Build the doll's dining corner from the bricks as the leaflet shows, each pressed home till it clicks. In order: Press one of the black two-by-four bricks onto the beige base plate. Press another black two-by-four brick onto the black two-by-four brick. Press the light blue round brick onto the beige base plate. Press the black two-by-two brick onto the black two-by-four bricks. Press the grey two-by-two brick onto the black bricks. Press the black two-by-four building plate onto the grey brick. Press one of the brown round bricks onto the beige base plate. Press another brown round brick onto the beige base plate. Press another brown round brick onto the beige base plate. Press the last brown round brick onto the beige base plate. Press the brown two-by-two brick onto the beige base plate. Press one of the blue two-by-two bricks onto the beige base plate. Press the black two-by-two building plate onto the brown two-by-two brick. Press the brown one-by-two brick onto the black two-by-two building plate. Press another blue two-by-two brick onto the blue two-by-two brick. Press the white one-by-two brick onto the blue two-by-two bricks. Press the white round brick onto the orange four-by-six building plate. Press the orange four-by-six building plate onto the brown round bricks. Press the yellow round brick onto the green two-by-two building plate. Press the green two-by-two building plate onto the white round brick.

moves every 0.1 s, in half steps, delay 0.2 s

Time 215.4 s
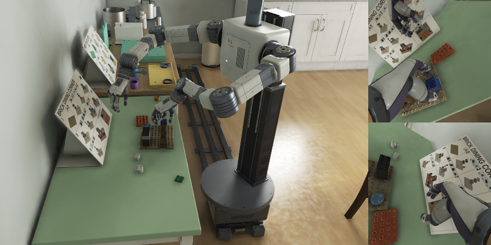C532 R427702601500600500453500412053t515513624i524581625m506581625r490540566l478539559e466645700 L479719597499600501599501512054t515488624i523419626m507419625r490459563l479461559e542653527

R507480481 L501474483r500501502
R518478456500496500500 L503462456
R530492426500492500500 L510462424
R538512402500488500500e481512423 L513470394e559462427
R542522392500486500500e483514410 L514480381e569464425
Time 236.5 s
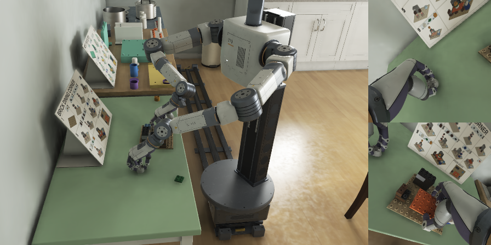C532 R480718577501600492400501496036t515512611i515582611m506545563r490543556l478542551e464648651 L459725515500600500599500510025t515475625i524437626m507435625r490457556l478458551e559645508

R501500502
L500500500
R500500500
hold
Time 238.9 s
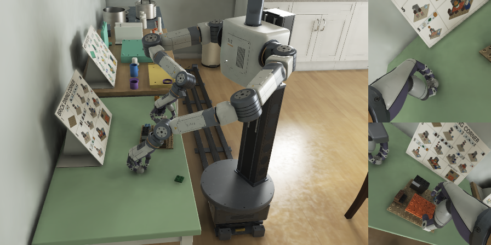C532 R480707577502600493400502496038t515510613i515583614m506544574r490540566l478539559e463642652 L459725515500600500599500510025t515475625i524437626m507435625r490457556l478458551e559645508

Rt501496506i501506507m499501512
Rt502488510i504514510m498514535
Rt501482509i504519508m499537547
Rt497483504i506514503m501557537
Rt499489500i506506500m502549516
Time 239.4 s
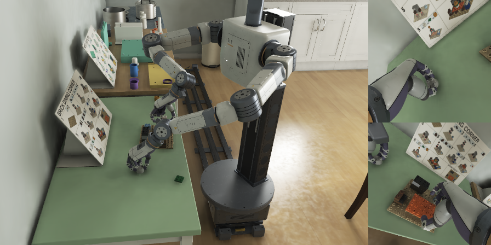C532 R480707577502600493400502496047t516506619i516591621m506545589r490540566l478539559e463642652 L459725515500600500599500510025t515475625i524437626m507435625r490457556l478458551e559645508

Rt499495499i504501500m501529502
Rm500511499
Rm500504500
hold
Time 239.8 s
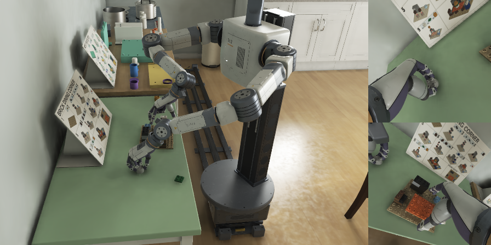C532 R480707577502600493400502496096t515489623i523602625m506602625r490540566l478539559e463642652 L459725515500600500599500510025t515475625i524437626m507435625r490457556l478458551e559645508

Ri500501500
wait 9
R498486513t500517502i500488501m500488500e495484510 L500476500
R495474531500498500500 L501452506
R490474565501486502500t500515501i500489500m500488500 L508424525501500502500e514452480
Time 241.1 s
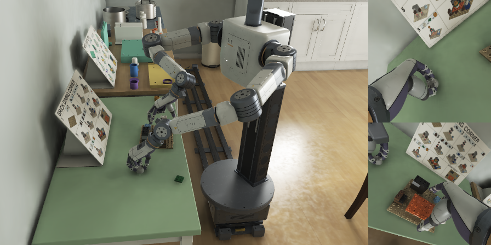C532 R480707577502600493400502496096t515488623i523604625m506606625r490540566l478539559e463642652 L459725515500600500599500510025t515475625i524437626m507435625r490457556l478458551e559645508

R486490593501474502500t500510500i500492499m500488500 L518418552e518448480
R483506614501468502500t500509500i500490500m500488500 L527430579e516452483
R483514618503466501500t500506500i500491500m500489500 L534454601502502499500t502478494i498512497m500510496e511470491
R482516616503466501500t500504500i500495500m500495500 L537478611t502475492i498513496m499511495e499482498
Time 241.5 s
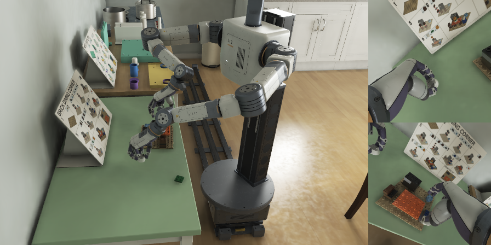C532 R478703590502600494401501485066t515507625i523588625m506589625r490540566l478539559e460638663 L461711520499600500599501510025t515475625i524437626m507435625r490457556l478458551e561638505

R483516614504466502500t500501500i501500500m500499500 L536484614t502474492i497514496
R484518615503466501500t501509499i500497500m500496499r500500498l501500499e550484666 L540490616502502499500i497514495
R483514614501466502500t500502500i500498500m500498500r500501500l501500500 L539484617t503474492
R482514616501466502500t500508499i500494499m500494499r500500498l501500498 L539488614502502499500m500511495
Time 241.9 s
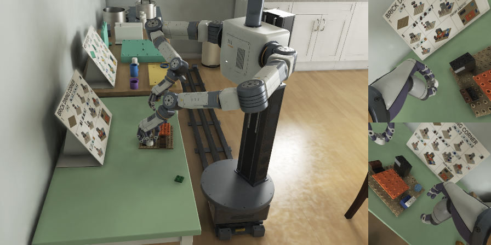C532 R475706610502600496406500466055t515512625i523582626m506582625r490540566l478539559e463635693 L467707539500600501600500509024t515475624i524437626m506436625r490457556l478458551e562633504

R484516615502466503500t500496500i500501500m500501500r500500501l500500501 L539490614
R482516616504466502500t500496500 L538498613503502498500
R481516615503466501500i500503500 L534508606
R482516616501466502500 L525526576e468526529
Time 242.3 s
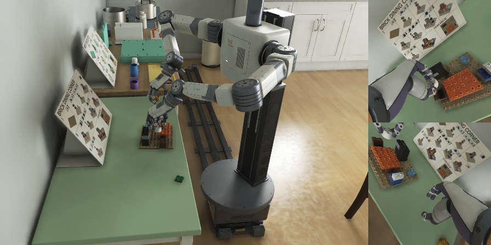C532 R471709634501600497418500443047t515517624i524579625m506578625r490540565l479539559e479632725 L475704564500600502600500508024t515475625i523437626m506436625r490457556l478458551e558634507

R482518616501466502500 L514538543e481524519
R484522613501466502500 L506530513
R484526604501468502500 L502516503
R486530577502478503500e541478517 L500502500501500502500
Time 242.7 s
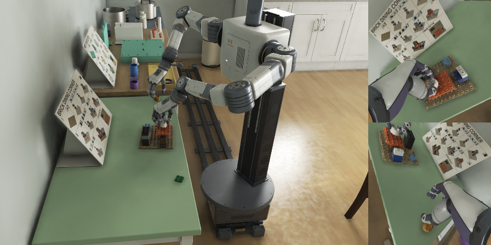C532 R469712654501600499431500428052t515513624i524581625m506580625r490540566l479539560e504630746 L480708577500600502600500508024t515475625i523437626m506436625r490457556l478458551e552639512

R490534548e513490506
R496526521e500502500
Re496502498 L497500499
hold
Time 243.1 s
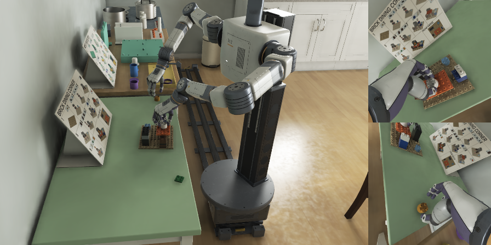C532 R466718670500600500442500418053t515513624i524581625m506580625r490540566l479539560e515626750 L480710577500600503600500508024t515475625i523437626m506436625r490457556l478458551e552640512

hold
hold
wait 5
R500516500500498500500t500506500i500495500m500496500 L500500500502504499500
R499530498 L499502503503506498500
